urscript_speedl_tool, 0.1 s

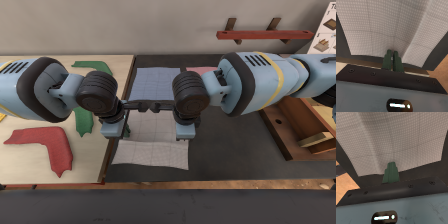R 47 387 175, 1 100 0, 1 0 100, 0. L -153 393 182, 0 100 0, -1 0 -100, 6. Base. Head 0 55. Camera 406, 0 82 57, 100 0 0

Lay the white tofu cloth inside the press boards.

speedl(in_tool([0.000, 0.000, 0.000, 0.00, 0.00, 0.00]), a=5) # right
rq_move(255) # right
speedl(in_tool([0.000, 0.000, 0.000, 0.00, 0.00, 0.00]), a=5) # left
rq_move(237) # left
set_base([0.000, 0.000, 0.00])
set_head([0.00, 0.00])
